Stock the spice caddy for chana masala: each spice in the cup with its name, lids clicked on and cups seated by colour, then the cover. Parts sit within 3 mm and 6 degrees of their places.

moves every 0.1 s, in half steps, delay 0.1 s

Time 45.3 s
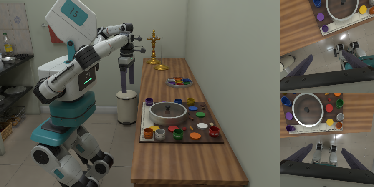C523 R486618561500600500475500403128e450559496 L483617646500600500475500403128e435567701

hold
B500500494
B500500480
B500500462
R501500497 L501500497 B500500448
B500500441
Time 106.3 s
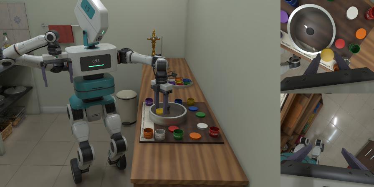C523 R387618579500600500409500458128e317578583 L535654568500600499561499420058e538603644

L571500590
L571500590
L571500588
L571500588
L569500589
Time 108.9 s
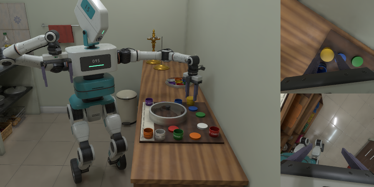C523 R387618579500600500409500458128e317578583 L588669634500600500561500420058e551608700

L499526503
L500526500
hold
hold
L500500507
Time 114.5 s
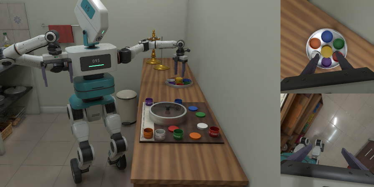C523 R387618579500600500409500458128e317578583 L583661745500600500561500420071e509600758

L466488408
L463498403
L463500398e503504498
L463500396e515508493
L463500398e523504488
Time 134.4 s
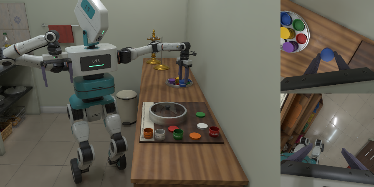C523 R387618579500600500409500458128e317578583 L584656695500600499550500413057e528601744

L530500609e471502525
L530500609e476500522
L530500609e483500515
L530502609
L531502610
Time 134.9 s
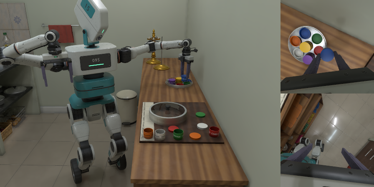C523 R387618579500600500409500458128e317578583 L592657725499600499550500413057e523601750

L531498610
L530498609
L530500604e522498482
L526506587
L521512564
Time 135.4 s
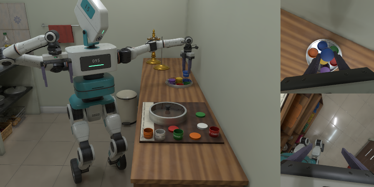C523 R387618579500600500409500458128e317579583 L600657753499600499550499413057e526600746

L512508535
hold
hold
hold
L499514498
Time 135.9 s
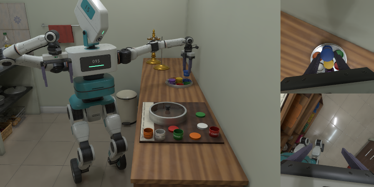C523 R387618579500600500409500458128e317579583 L602658758500600500550500413057e528600744

L497530495
L497546495
L499554498
L500546500
L500532500
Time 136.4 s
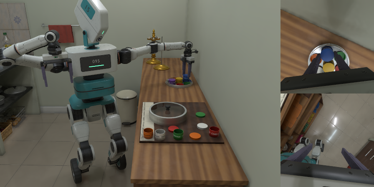C523 R387618579500600500409500458128e317579583 L601670757500600500550500413057e527604746

L500516500
hold
hold
L500502500500500500514
hold
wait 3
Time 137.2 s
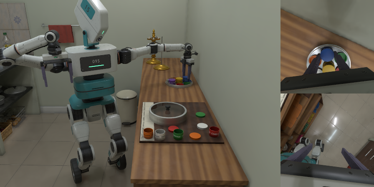C523 R387618579500600500409500458128e317579583 L601672757500600500550500413071e527604746

hold
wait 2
L500486500
L499468498
L494452494e496492505
L488448484e487490510
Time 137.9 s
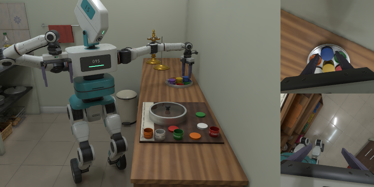C523 R387618579500600500409500458128e317578583 L601667757500600500550500413071e526603747

L469464458e461492529
L445482431e444500542
L431494416e441502542
L430502414e454508531
L443508427
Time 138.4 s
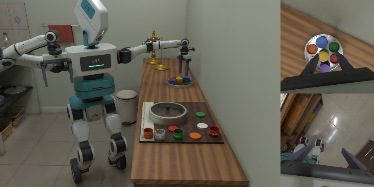C523 R387618579500600500409500458128e317578583 L590660744501600501550500413071e516602754

L459514445
L478512472
L491504489
hold
hold
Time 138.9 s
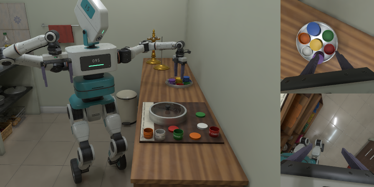C523 R387618579500600500409500458128e317578583 L581662732500600500550500413071e511603757

B500500499
B500500489
B500500471
L501500497 B500500456
R497500499 B500500450
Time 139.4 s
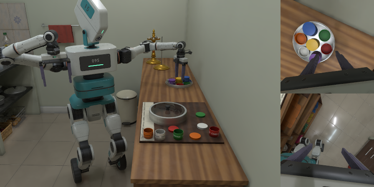C523 R384618580500600500408500461128e314578586 L583662726500600500547500411071e514603754

R498500501 L502500499 B500500456
B500500471
B503500489
R502500499 L500500504 B514500500
B529500502
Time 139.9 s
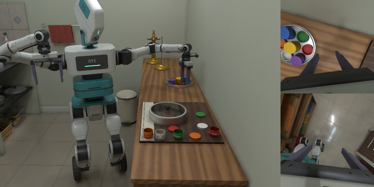C523 R371618585500600500404500474128e303578600 L588662703500600500535500406071e524603739

B543500501
B548500500
B545500500
B534500499
B518500499
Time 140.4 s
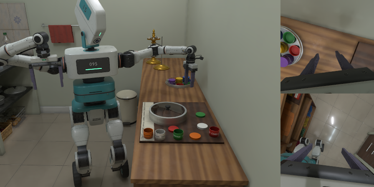C523 R378618564500600500404500473128e309578579 L594662683500600500535500406071e529603720

hold
L498500504
hold
hold
hold
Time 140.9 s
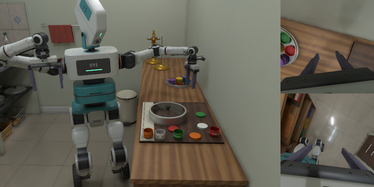C523 R378618560500600500404500473128e310578575 L595662679500600500535500406071e530603716

hold
L501500471
L502500442
L504500415
L503500399e547504459
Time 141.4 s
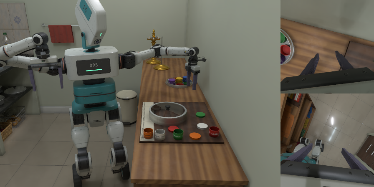C523 R378618560500600500404500473128e310578575 L595662671500600500535500406071e532603714

L502500390e549508450
L502500390
L502500390
L503500392
L503500392
